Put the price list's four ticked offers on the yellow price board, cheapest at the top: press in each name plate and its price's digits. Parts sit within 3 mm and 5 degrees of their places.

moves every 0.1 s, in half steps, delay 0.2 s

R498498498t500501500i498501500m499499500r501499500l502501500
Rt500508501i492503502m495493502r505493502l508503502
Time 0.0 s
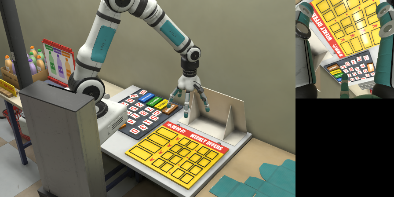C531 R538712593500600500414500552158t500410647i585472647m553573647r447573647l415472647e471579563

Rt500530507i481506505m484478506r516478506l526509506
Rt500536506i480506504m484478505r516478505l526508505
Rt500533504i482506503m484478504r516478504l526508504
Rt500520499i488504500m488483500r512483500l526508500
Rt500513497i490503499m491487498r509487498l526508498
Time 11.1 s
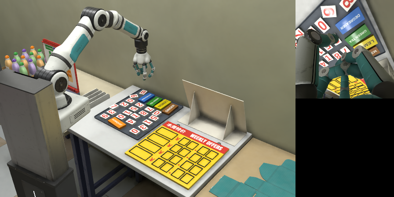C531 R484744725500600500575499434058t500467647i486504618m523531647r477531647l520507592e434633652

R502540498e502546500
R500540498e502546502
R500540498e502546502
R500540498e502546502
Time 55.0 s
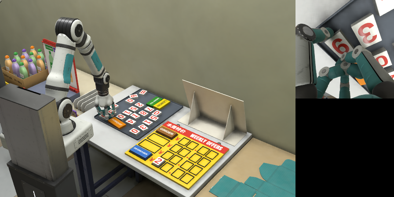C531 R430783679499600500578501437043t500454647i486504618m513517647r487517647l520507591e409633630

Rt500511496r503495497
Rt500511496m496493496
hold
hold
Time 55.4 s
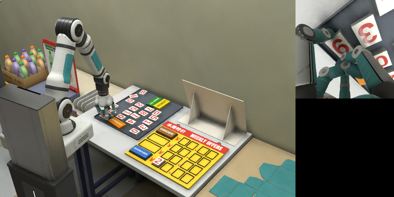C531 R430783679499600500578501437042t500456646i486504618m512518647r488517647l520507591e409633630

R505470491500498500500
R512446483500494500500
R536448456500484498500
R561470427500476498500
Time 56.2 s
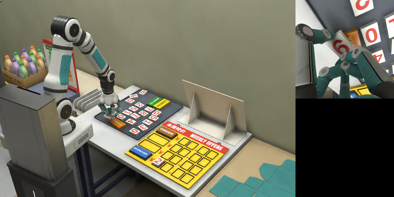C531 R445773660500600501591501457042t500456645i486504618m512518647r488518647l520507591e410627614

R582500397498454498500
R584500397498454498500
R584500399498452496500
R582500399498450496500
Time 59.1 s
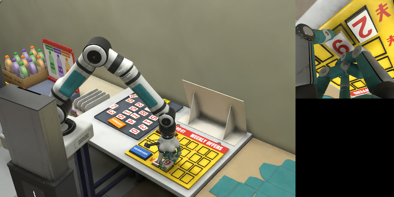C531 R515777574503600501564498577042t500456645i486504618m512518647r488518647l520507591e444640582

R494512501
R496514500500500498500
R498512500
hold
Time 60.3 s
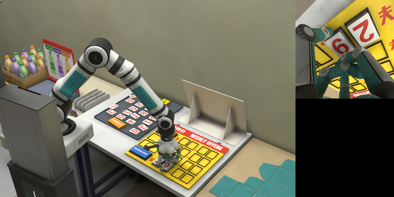C531 R514781574504600500564497577053t500451647i486504618m517523646r484521646l520507591e446641582

Rt500500501m498497501r502498500
hold
Rm497496501r501498500
hold
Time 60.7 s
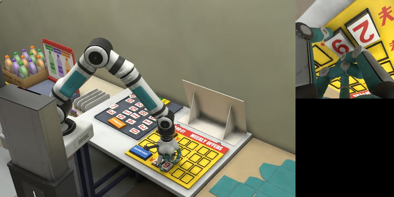C531 R514780574504600500564497577054t500452646i486504618m517524646r484522647l520507591e446641582

Rt500499500m499499500
hold
hold
R500474500496500504500
R496454496495500509500
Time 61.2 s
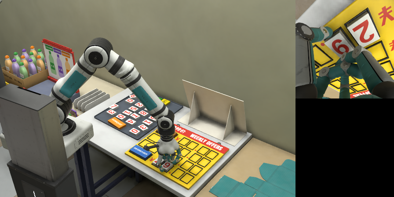C531 R514780574504600500564497577052t500451647i486504618m515521647r485521647l520507591e446641582

R479464476493500511500
R463492456493500511500
R470512463
R486526485
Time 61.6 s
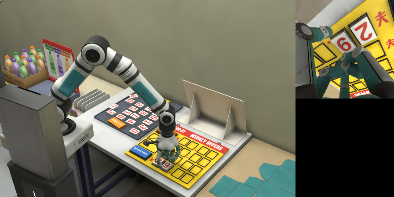C531 R510775569497600496564505577052t500451647i486504618m515522647r485521647l520507591e443638581

R496538500
R498542502
R494542501m499504503r498505503
R492532497m497508505r497511506
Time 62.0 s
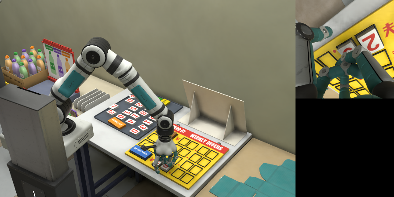C531 R510779567498600496564504577047t500451647i486504618m517517643r486516643l520507591e445640580

R492502497m494509505r498513506
R492474497m491511504r499515506
R498472498m493512504r499517505
R500482502498500502500m501502501r499504501
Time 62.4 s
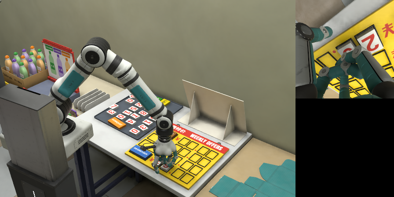C531 R509775567497600496564505577056t500451647i486504618m510526647r485528649l520507591e443639580

R498494502m506496500r500494499
Rm507493498r500490497
R498498504m504495498r501491497
R497496526500508500500
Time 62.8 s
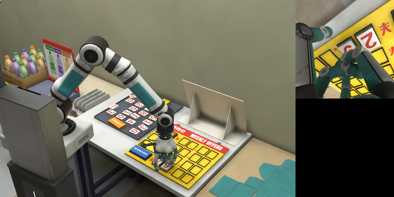C531 R509774567496600496564506577056t500451647i486504618m513524648r484526649l520507591e442638581

R494496553500516498500m501499500
R490496579500526498500
R490496598500534498500
R489496610500542498500
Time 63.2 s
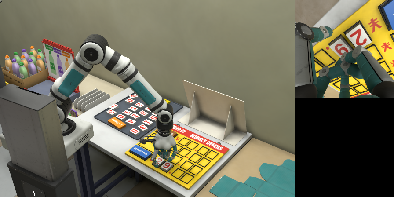C531 R508774580496600496574506567052t500451647i486504618m516522647r484522647l520507591e441637585

R488498616500550496500
R488498618502554496500
R486498618502558496500
R488498618502560496500
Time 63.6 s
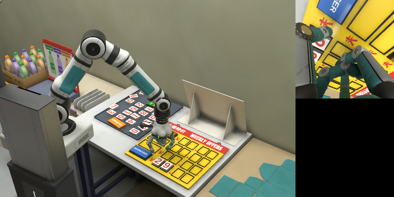C531 R506774602497600496591504540052t500451647i486504618m516522647r484522647l520507591e440636595

R488500618502560498500
R488500618504560498500
R488498618504560498500
R488496618504558498500
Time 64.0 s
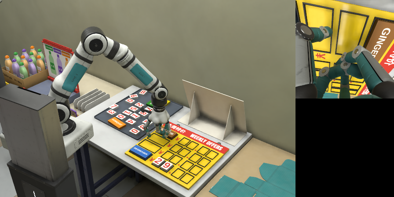C531 R504774627498600498600502497052t500451647i486504618m516522647r484522647l520507591e439637606

R488498616502556498500
R489498610502550498500
R489498604502544498500
R491500589504536498500
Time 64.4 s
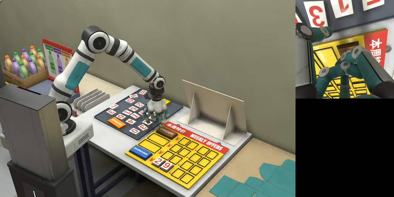C531 R502773655499600499589500454052t500451647i486504618m516522647r484522647l520507591e439640617

R492506575504526500500
R495514551502518500500
R497522528502512500500
R497516512
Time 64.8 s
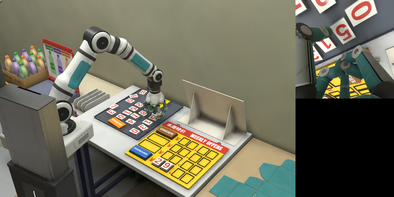C531 R501775669500600499580500440052t500451647i486504618m516522647r484522647l520507591e439645625

hold
hold
hold
hold
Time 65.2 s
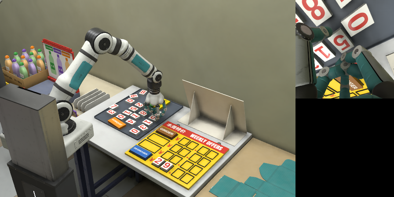C531 R501777671500600500578500438052t500451647i486504618m516522647r484522647l520507591e440646626

hold
R502498496
hold
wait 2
R500508498
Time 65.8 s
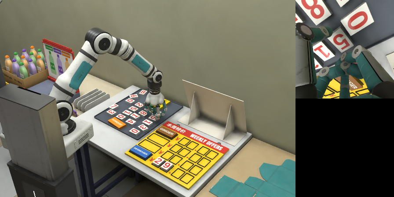C531 R501777670500600500579500438052t500451647i486504618m516522647r484522647l520507591e440646626

R500518498
R498524498498500500500
R498522498
R498512498
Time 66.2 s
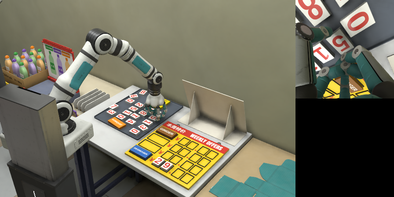C531 R501781670500600500579500438052t500451647i486504618m516522647r484522647l520507591e442648627

R500502498
hold
hold
Rt500504500m496495500r504495500
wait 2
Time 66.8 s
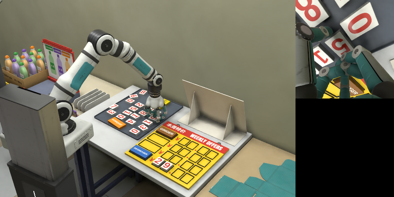C531 R501783670500600500579500438052t500451647i486504618m516522647r485522646l520507591e442649627

hold
Rt500503500m499497499r501497500
Rt500506499m498496498r502496499
Rt500508498m498495497r502495498
Rt500509498m497495497r502494498
Rt500510497m497494497r502493497
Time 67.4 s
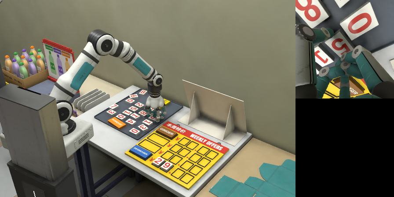C531 R501783670500600500579500438042t500455647i486504618m512517647r488517647l520507591e442649627

Rt500511496
hold
hold
R501472492500496500500
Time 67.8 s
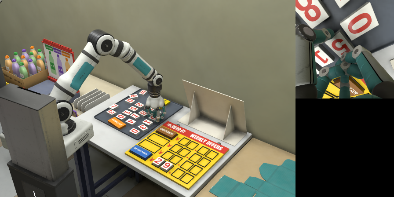C531 R501783670500600500579500438041t500456646i486504618m512517647r488517647l520507591e442649627

R504446477500490500500
R514448442502480500500
R522470405500470500500
R530488382500460498500
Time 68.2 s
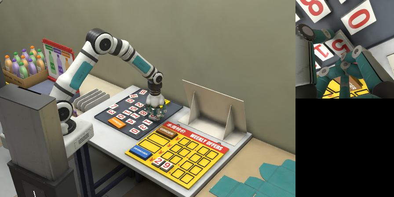C531 R502776667500600500582500442041t500456646i486504618m512517647r488517647l520507591e440644622

R531496376500452498500
R531500372498448500500
R531500372498444500500
R531498372498442498500
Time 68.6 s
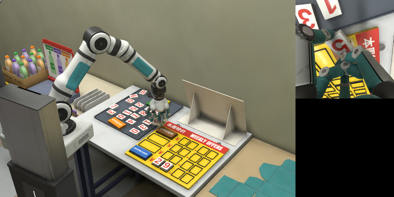C531 R508773642501600500595499470041t500456645i486504618m512517647r488517647l520507591e441640610

R531498372498440498500
R531498372496440498500
R533500372496440498500
R533500374498442498500
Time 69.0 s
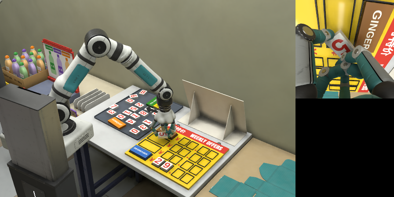C531 R515774611501600500598499518041t500456645i486504618m512517647r488517647l520507591e443639599

R531500374498444498500
R529498376496448498500
R528498382496452498500
R523500397498462500500
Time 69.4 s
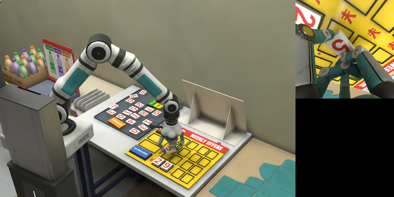C531 R522774584503600500583498556041t500456645i486504618m512517647r488517647l520507591e447641587

R521504413498470500500
R515510436498480498500
R510518459498486498500
R504512479
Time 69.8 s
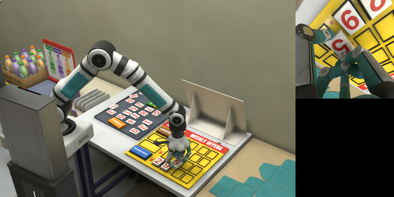C531 R526775566502600499569499573041t500456645i486504618m512517647r488517647l520507591e450645579

hold
hold
hold
hold
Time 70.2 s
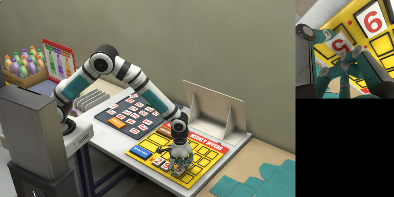C531 R527777562503600499566499575041t500456645i486504618m512517647r488517647l520507591e451646577

hold
R496498502
hold
hold
hold
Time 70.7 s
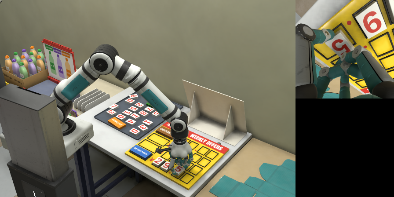C531 R527777563503600499566499575041t500456645i486504618m512517647r488517647l520507591e451646578

R498504500
R496512500502498498500
R496514500
R496512500502500498500
hold
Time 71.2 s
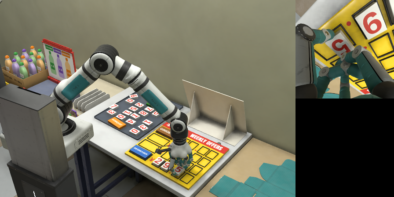C531 R527779563504600500565498576041t500456645i486504618m512517647r488517647l520507591e452647577

hold
Rt500499502m501499500r500499499
Rm502498500r501499498
R498498500t500497502m504503500r497503499
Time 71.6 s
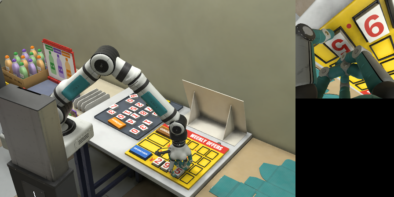C531 R527780563504600500565497576041t500456646i486504618m511517646r488517647l520507591e452647577

Rt500498500m506506500r495506500
Rt500499498m506509500r492509501
Rm502504500r497504501
Rt500500499m499500500r500500501
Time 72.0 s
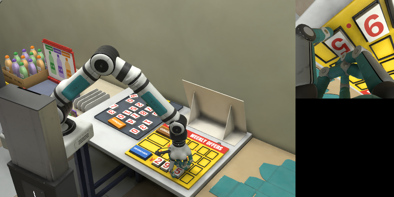C531 R527780563504600500565497576052t500452647i486504618m516521646r484522646l520507591e452647577

Rr502498500
Rt500499501
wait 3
R498476500496500504500
R496458496495500509500
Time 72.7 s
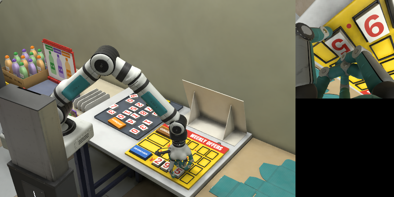C531 R527780563504600500565497576053t500451647i486504618m515521646r484522647l520507591e452647577

R479466476495500511500
R461490456495500513500
R468512463
R486526485
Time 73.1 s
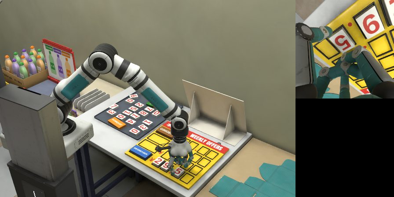C531 R524775559498600497565504576053t500451647i486504618m515521646r484522647l520507591e450645576

R496538500
R498542502
R494542501498500502500m500504503r499503503
R492532499m498508505r498507505
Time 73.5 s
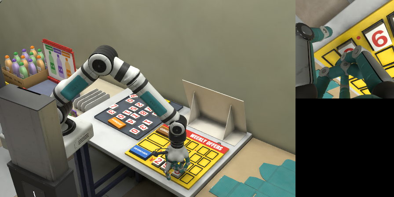C531 R522778556497600497565504576048t500451647i486504618m516518644r485518644l520507591e451647575

R490502497m495510505r499509506
R492474497m493512505r500511506
R496472500m496514504r500512505
R500480502m502502501r499504502
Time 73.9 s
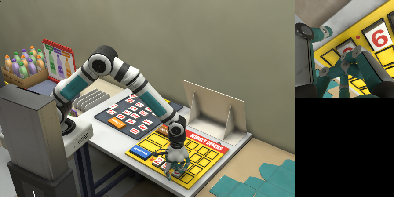C531 R521777556497600497565505576051t500451647i486504618m513522647r485521647l520507591e450645575

Rm505495499r499497499
Rm505492498r499493497
R496498504500502500500
R485496526500510500500
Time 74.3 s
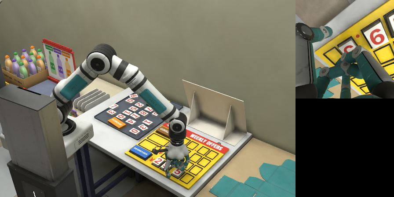C531 R521774556496600496565506576056t500451647i486504618m513525648r484526649l520507591e449645576

R469494552500518498500m501499500
R456494575500530498500
R447496590500540498500
R442498601500550496500
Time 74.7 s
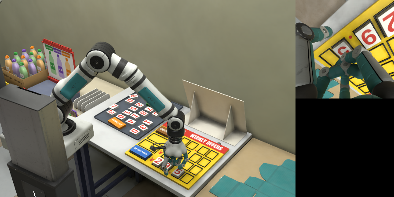C531 R516774566496600496574505567053t500451647i486504618m516522647r484522647l520507591e446641580

R439498605500558496500
R437498607502564498500
R437498609502568498500
R437498609502568496500
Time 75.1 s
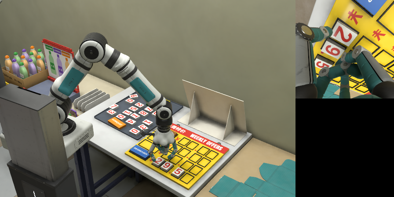C531 R505774585497600496593504537053t500451647i486504618m516522647r484522647l520507591e438635590

R437498609502568496500
R437498607502568498500
R437500607504566498500
R440498603504560498500
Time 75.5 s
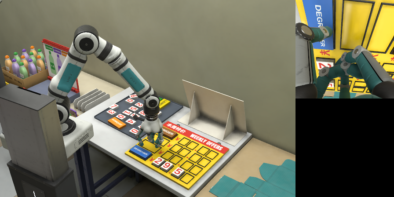C531 R491773612499600498598501481053t500451647i486504618m516522647r484522647l520507591e430631599

R444498598504552500500
R451500586502542500500
R459506571502532500500
R471516549502522500500
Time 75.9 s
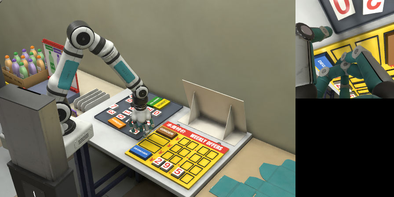C531 R480773631500600499586500448053t500451647i486504618m516522647r484522647l520507591e424629606

R483522530502514502500
R491516513
hold
hold
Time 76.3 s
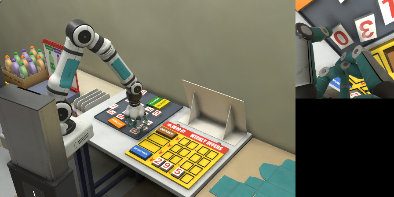C531 R475777640500600499577500436053t500451647i486504618m516522647r484522647l520507591e425631611

hold
hold
hold
R502498498
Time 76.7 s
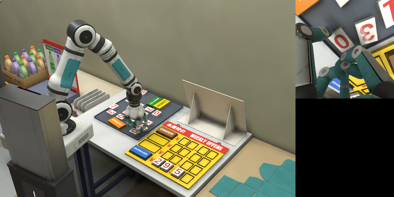C531 R474777640499600500577500436053t500451647i486504618m516522647r484522647l520507591e425631610

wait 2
R500500498
hold
R500500498
R500508498502500498500
R498518498
